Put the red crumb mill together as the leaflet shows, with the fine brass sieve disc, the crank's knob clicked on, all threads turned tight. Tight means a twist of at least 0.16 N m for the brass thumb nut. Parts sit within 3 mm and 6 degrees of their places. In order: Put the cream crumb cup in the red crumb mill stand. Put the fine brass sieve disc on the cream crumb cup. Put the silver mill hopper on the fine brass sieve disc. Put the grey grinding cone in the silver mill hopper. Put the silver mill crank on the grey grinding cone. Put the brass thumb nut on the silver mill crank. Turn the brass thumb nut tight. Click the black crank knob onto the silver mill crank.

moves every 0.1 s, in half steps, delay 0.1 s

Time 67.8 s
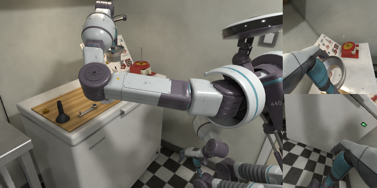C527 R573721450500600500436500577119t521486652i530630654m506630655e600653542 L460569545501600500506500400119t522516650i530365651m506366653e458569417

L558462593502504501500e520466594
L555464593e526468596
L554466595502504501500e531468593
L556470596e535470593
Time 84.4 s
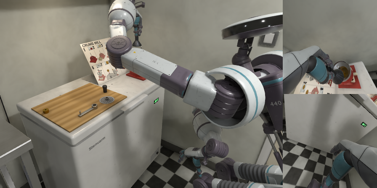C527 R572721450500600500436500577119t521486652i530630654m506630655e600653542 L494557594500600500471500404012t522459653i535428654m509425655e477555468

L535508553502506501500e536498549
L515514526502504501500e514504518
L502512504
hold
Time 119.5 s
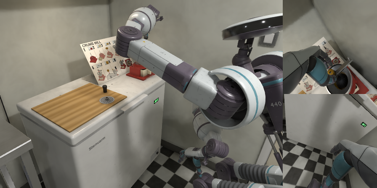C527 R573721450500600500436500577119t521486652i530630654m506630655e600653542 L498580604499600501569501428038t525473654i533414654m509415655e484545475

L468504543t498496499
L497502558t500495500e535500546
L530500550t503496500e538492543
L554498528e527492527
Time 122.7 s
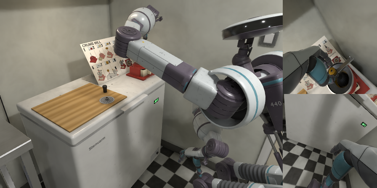C527 R573721450500600500436500577119t521486652i530630654m506630654e600653542 L496580603499600500570501429036t522471654i533414654m509415655e484545475

L463502550500490500500e530500540
L506502562499490502500e547496557
L543498552500490503500t501499500e548492553
L566500514502488501500t504501500e528488526
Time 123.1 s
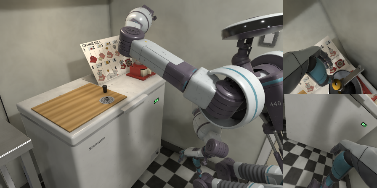C527 R572721450500600500436500577119t521486652i530630654m506630655e600653542 L491581612500600500576499435031t518466652i533414654m509415655e488546481

L566500474502488501500t504506501e504482495
L535500443502488501500t502508501
L494498431500490500500t500505501
L455500449500490500500t499501500
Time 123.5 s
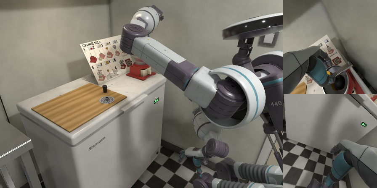C527 R573721450500600500436500577119t521486652i530630654m506630655e600653542 L501581607499600501581501441035t523470653i533414654m509415655e490544482

L436500482498490499500
L445500524498488499500
L469502555498488499500t499499500e538498546
L512502561499490502500t500499500
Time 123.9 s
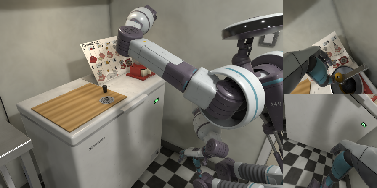C527 R572721450500600500436500577119t521486652i530630654m506630655e600653542 L489581605501600500586500448036t520471653i533414654m509415655e486545478

L547500547500490503500
L566502512500490503500t505503501
L563502472500488503500t504507502
L530500440502488501500t500508502e473488465
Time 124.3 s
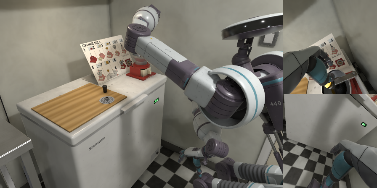C527 R573721450500600500436500577119t521486652i530630654m506630655e600653542 L498581612500600500589500455031t523466653i533414654m509415655e495544488

L490498430500490500500t499503500e463486453
L453500453498490499500t499500500
L437502488498488499500t499499499
L447502528498488499500t499499500
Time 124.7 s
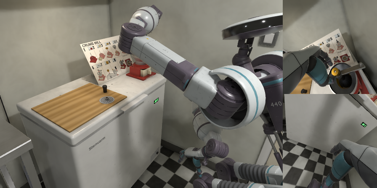C527 R572721450500600500436500577119t521486652i530630654m506630655e600653542 L494581600500600501593501462036t522471654i533414654m509415655e489542480

L474500555500490500500
L516500559499490502500t501499500e555498556
L549502544500490503500e553492552
L568502508500490503500t504504501e529488521
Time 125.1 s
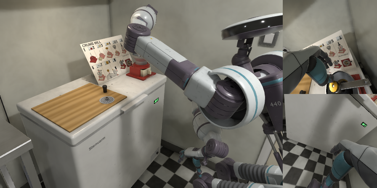C527 R572721450500600500436500577119t521486652i530630654m506630655e600653542 L490581610501600500595499470029t519464652i533414654m509415655e495544487

L563502469502488501500t502508502
L527500437502488501500t499509501
L484496431500490500500t499504500
L451498456498490499500t499500500
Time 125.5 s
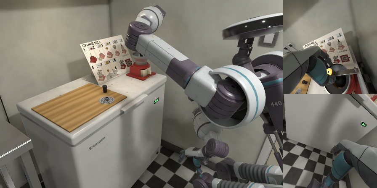C527 R573721450500600500436500577119t521486652i530630654m506630655e600653542 L499581603499600501597501478036t523471654i533414654m509415655e496542488

L437502491498488499500
L449502532498488499500t499498500e521504526
L477502558500490500500e548500553
L519500559499490502500t502499500
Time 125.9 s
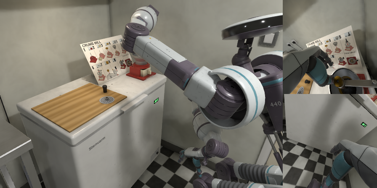C527 R572721450500600500436500577119t521486652i530630654m506630655e600653542 L488581603501600500599499486035t518469653i533414654m509415655e493543485

L553502542500490503500t505501500
L569502504500490503500t504506501
L561500465500488503500t501509501
L521496436502488501500t499507501e466486462
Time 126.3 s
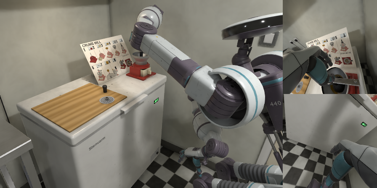C527 R573721450500600500436500577119t521486652i530630654m506630655e600653542 L498581609500600500600500493033t523468653i533414654m509415655e503543495

L480498433500490500500t499502500
L448500459498490499500t499499500
L438502496498490499500t499498500
L452502534498488499500
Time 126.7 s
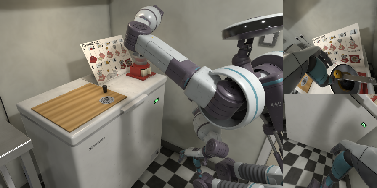C527 R572721450500600500436500577119t521486652i530630654m506630655e600653542 L493581598499600501600501501037t521471653i533414654m509415655e496541487

L479502559498488499500t501498500
L523502559500490500500e566502562
L557502540500490503500t504502501e557498547
L568500498502490504500t502506501e521492516
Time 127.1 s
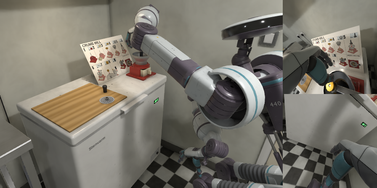C527 R572721450500600500436500577119t521486652i530630654m506630655e600653542 L490581608501600500600499509028t522463652i533414654m509415655e504543496

L561500465500490503500t499508501e491492488
L532498464t499505501
Lt499501500
Lt499499500
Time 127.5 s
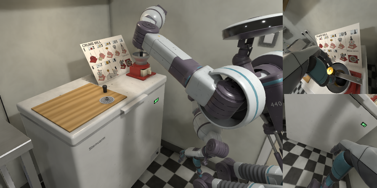C527 R573721450500600500436500577119t521486652i530630654m506630655e600653542 L500581603499600500599501515037t523471654i533414654m509415655e505542496

L503500502
L501498496
L489498472
L470500453e459482457
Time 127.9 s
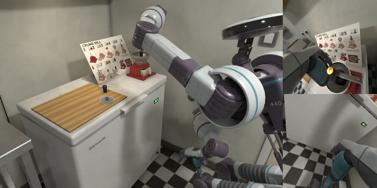C527 R573721450500600500436500577119t521486652i530630654m506630655e600653542 L500581603499600500599501514035t522470653i533414654m509415655e505542496

L445500467e470474460
L432498497e491486486
L450500540e524504525
L482502568e554512555
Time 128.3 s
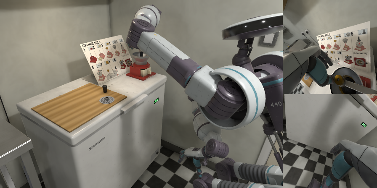C527 R572721450500600500436500577119t521486652i530630654m506630655e600653542 L489581598500600500599500515035t521470653i533414654m509415655e499539489

L527504567e565510561
L561504545t503503500
L568500498
L556498462t500502500
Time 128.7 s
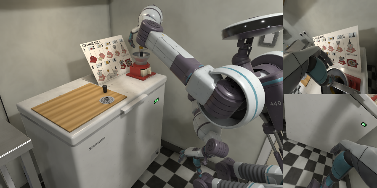C527 R573721450500600500436500577119t521486652i530630654m506630655e600653542 L496581610500600499599500514034t522469653i533414654m509415655e510541500

L527498463t499500500
L509502484
hold
hold
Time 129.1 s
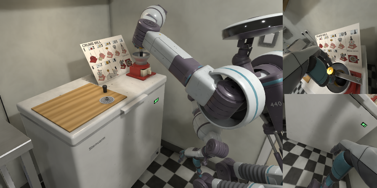C527 R572721450500600500436500577119t521486652i530630654m506630655e600653542 L501581604499600500599501514035t521470653i533414654m509415655e506540496

hold
hold
hold
L500500503
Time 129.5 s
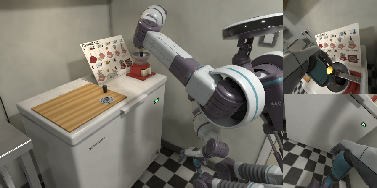C527 R573721450500600500436500577119t521486652i530630654m506630655e600653542 L501581604500600500599500514035t521470653i533414654m509415655e507540496

hold
hold
hold
L485500466500496500500e473490473
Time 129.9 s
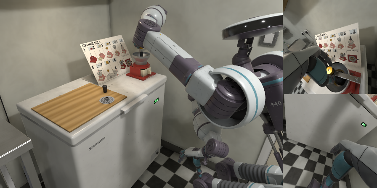C527 R573721450500600500436500577119t521486652i530630654m506630655e600653542 L501581604500600500599500514035t521470653i533414654m509415655e507540496

L467500441e447488448
L440496453501496498500e453494455
L429498492501494498500
L446502539498494499500
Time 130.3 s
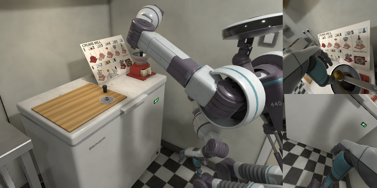C527 R572721450500600500436500577119t521486652i530630654m506630655e600653542 L492581596500600501598500517035t521470653i533414654m509415655e499538489

L478504571497496500500
L526500569499496502500
L561500545500496503500
L568498498502496504500e517490508
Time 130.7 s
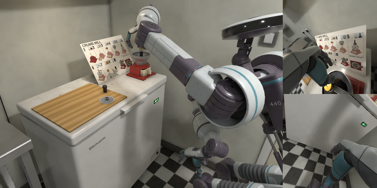C527 R573721450500600500436500577119t521486652i530630654m506630655e600653542 L491581608501600499598499521034t521469653i533414654m509415655e509542499

L557498463503496502500e480480480
L529498464
L511500486
hold
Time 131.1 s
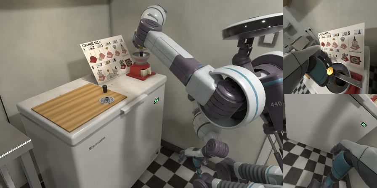C527 R572721450500600500436500577119t521486652i530630654m506630655e600653542 L500581603499600501597501523034t521469653i533414654m509415655e509540497

hold
hold
hold
L488500466
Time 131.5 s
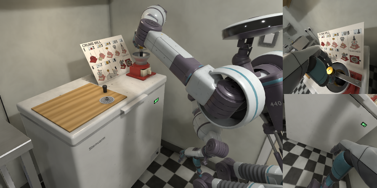C527 R573721450500600500436500577119t521486652i530630654m506630655e600653542 L501581604500600500597500523034t521469653i533414654m509415655e509540498

L473500443
L445498454
L428498489498498499500e482502484
L443502537e523506522
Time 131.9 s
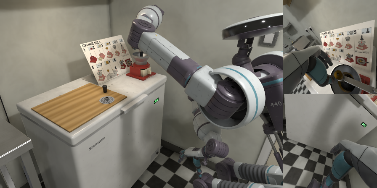C527 R572721450500600500436500577119t521486652i530630654m506630655e600653542 L493581595500600501597500523035t521469653i533414654m509415655e500539490

L475502571e558514556
L522502571e570512560
L557502550
L569498501
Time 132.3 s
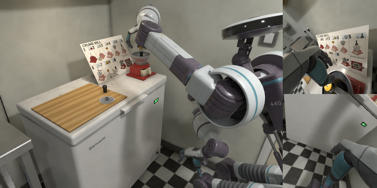C527 R573721450500600500436500577119t521486652i530630654m506630655e600653542 L491582608501600499597499524034t521469653i533414654m509415655e509541499

L559498464
L530498463
hold
hold
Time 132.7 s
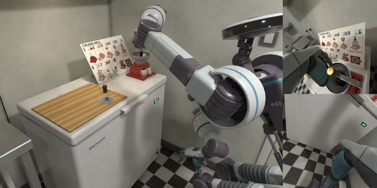C527 R572721450500600500436500577119t521486652i530630654m506630655e600653542 L500581603499600501597501524034t521469653i533414654m509415655e508540498

hold
L502500501
hold
L496500482
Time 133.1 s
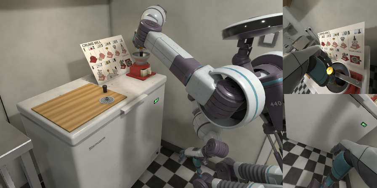C527 R573721450500600500436500577119t521486652i530630654m506630655e600653542 L501581604500600500597500524034t521469653i533414654m509415655e509540498

L485500454e457486458
L461498449
L434496471
L434500516
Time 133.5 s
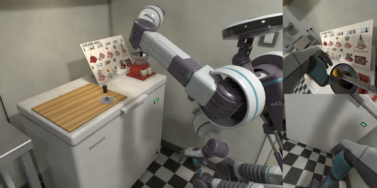C527 R572721450500600500436500577119t521486652i530630654m506630655e600653542 L495581596499600500597501524035t521469653i533414654m509415655e502539491

L454502558
L498502573
L542502564e571506558
L567500527e541494528
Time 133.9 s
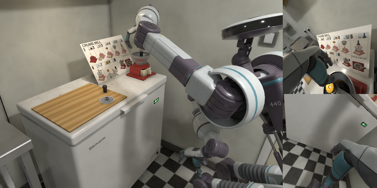C527 R572721450500600500436500577119t521486652i530630654m506630655e600653542 L489581606501600499597499524034t521468653i533414654m509415655e507542498

L569496481e494484488
L547498460
L517500473
hold
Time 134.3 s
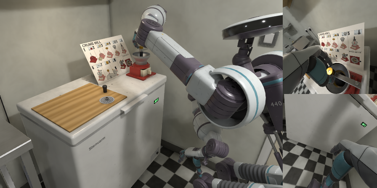C527 R573721450500600500436500577119t521486652i530630654m506630655e600653542 L501581604499600500597501524034t521469653i533414654m509415655e510540498

L502502504
hold
hold
Lt500499500m500502500
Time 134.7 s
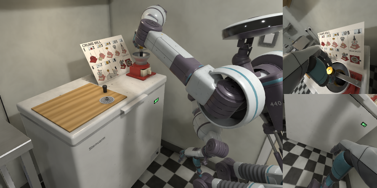C527 R573721450500600500436500577119t521486652i530630654m506630655e600653542 L501581604500600500597500524034t521469653i533414654m509415655e509540498

Lt500496500i500504500m500505500
hold
Lt500496500m500505500
Lt500497500i500504500m500505500
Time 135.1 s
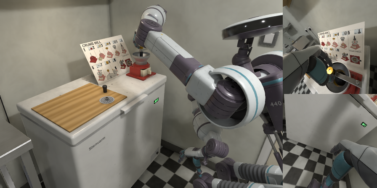C527 R573721450500600500436500577119t521486652i530630654m506630655e600653542 L501581604500600500597500524027t521466653i533418654m509419655e509540498

Lt500497500m500505500
Lt500502500i500504500m500500499
Lt500495499i500501500m500503499
Lt502482495i499506498m500509496
Lt502476493i499509497m500512495
L500500500500504500500
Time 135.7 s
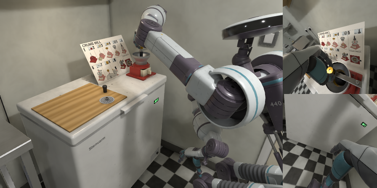C527 R573721450500600500436500577119t521486652i530630654m506630655e600653542 L501581604500600500597500524021t521463653i533421654m509422654e509540498

L500498500500520500500i499509497m499512495
L500498500500540500500
L500498500500562500500e445490447
L500498500501582498500
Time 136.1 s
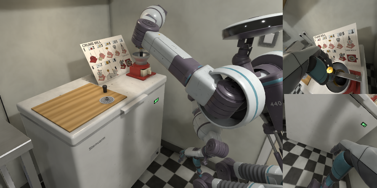C527 R573721450500600500436500577119t521486652i530630654m506630655e600653542 L501581604499600499600501504020t522462653i534422654m509422654e505539495

L500498500501592498500t502476492i498510497m500513495
L498498499501592498500t502473490i498512496m500515494e424516424
L500498500501592498500t503470489i498513496m499516494
L500498500501592498500t502470489e440534443
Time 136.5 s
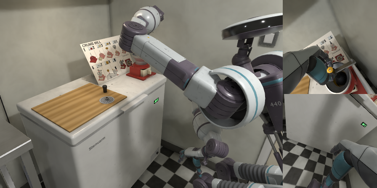C527 R572721450500600500436500577119t521486652i530630654m506630655e600653542 L501581603499600499581500442019t523462653i534422654m509423654e490540480

L499498502502592497500m499516493
L500498503502592497500e457546461
L500498503501590496500
L500498503500586497500
